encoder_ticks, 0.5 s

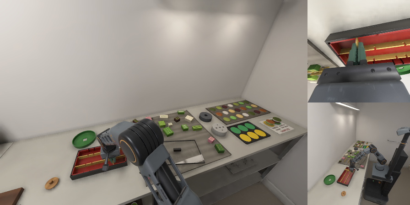R joints -29 36 96 -2 47 33, 495 237 54, 4 0 -100, 5 100 0, 3. Torso joints 490. Base. Head -18 31. Camera 26 138 691, 81 -27 -51, -31 -95 0
1718,2454,3136,2030,2578,2420,3,490,0,0,2048,1841,2400

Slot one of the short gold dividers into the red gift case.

1723,2479,3116,2048,2593,2403,0,490,0,0,2048,1841,2400
